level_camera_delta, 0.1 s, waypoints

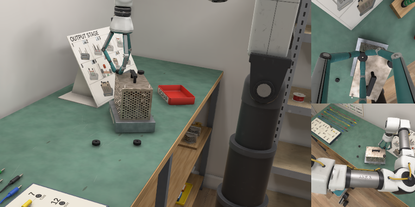R -101 388 1325, 0 100 0, 100 0 -6, 18, tips 0 -15 198, 13 4 198, -15 8 198. Base. Camera 560, 3 36 93, 100 -9 0

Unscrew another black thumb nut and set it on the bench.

R504499499500407500485t499521492i475489488m530488487 B500500500
